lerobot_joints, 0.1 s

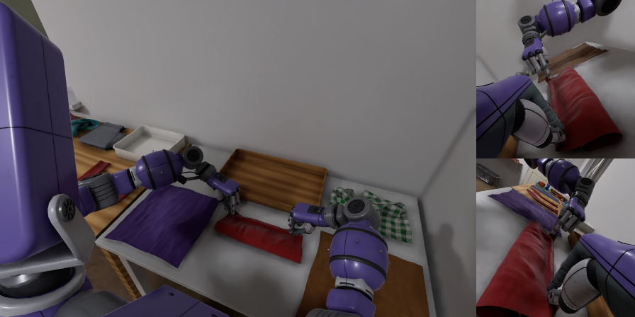R joints 75 40 -24 65 99 -89 -76, 560 -246 817, 1 29 -96, 16 94 29, 0, tips 13 39 123, 17 47 124, 6 45 63, -10 44 55. L joints 95 20 -65 64 109 -66 -57, 560 -36 816, -15 -28 -95, -7 96 -28, 0, tips 15 -40 125, 18 -52 126, 7 -45 63, -10 -43 56. Torso joints 344. Base. Camera 72 -302 1468, 71 34 -61, 41 -91 -3
{"right_j1.pos": 75.4, "right_j2.pos": 40.1, "right_j3.pos": -23.8, "right_j4.pos": 64.9, "right_j5.pos": 98.9, "right_j6.pos": -89.3, "right_j7.pos": -75.6, "right_grip.pos": 0, "right_thumb_x.pos": 13.0, "right_thumb_y.pos": 38.5, "right_thumb_z.pos": 122.9, "right_index_x.pos": 17.3, "right_index_y.pos": 47.5, "right_index_z.pos": 124.3, "right_middle_x.pos": 6.4, "right_middle_y.pos": 44.7, "right_middle_z.pos": 62.9, "right_ring_x.pos": -10.0, "right_ring_y.pos": 43.7, "right_ring_z.pos": 55.3, "left_j1.pos": 94.6, "left_j2.pos": 20.1, "left_j3.pos": -64.8, "left_j4.pos": 63.7, "left_j5.pos": 109.5, "left_j6.pos": -65.5, "left_j7.pos": -57.3, "left_grip.pos": 0, "left_thumb_x.pos": 14.5, "left_thumb_y.pos": -39.8, "left_thumb_z.pos": 125.1, "left_index_x.pos": 17.6, "left_index_y.pos": -51.9, "left_index_z.pos": 125.8, "left_middle_x.pos": 6.6, "left_middle_y.pos": -44.9, "left_middle_z.pos": 62.6, "left_ring_x.pos": -10.0, "left_ring_y.pos": -42.9, "left_ring_z.pos": 55.6, "t1.pos": 344.5, "forward.pos": 0.0, "left.pos": 0.0, "turn_left.pos": 0.0}

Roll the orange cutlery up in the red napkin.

{"right_j1.pos": 75.4, "right_j2.pos": 39.8, "right_j3.pos": -23.7, "right_j4.pos": 64.4, "right_j5.pos": 98.6, "right_j6.pos": -88.7, "right_j7.pos": -76.0, "right_grip.pos": 0, "right_thumb_x.pos": 17.1, "right_thumb_y.pos": 56.0, "right_thumb_z.pos": 115.8, "right_index_x.pos": 21.0, "right_index_y.pos": 28.8, "right_index_z.pos": 114.8, "right_middle_x.pos": 6.4, "right_middle_y.pos": 43.9, "right_middle_z.pos": 63.4, "right_ring_x.pos": -10.0, "right_ring_y.pos": 43.0, "right_ring_z.pos": 55.6, "left_j1.pos": 94.8, "left_j2.pos": 19.4, "left_j3.pos": -64.7, "left_j4.pos": 62.2, "left_j5.pos": 109.5, "left_j6.pos": -65.8, "left_j7.pos": -58.2, "left_grip.pos": 0, "left_thumb_x.pos": 17.4, "left_thumb_y.pos": -64.8, "left_thumb_z.pos": 114.5, "left_index_x.pos": 20.5, "left_index_y.pos": -29.1, "left_index_z.pos": 114.8, "left_middle_x.pos": 6.6, "left_middle_y.pos": -44.4, "left_middle_z.pos": 63.0, "left_ring_x.pos": -9.9, "left_ring_y.pos": -42.4, "left_ring_z.pos": 56.0, "t1.pos": 344.5, "forward.pos": 0.2, "left.pos": 0.0, "turn_left.pos": 0.0}
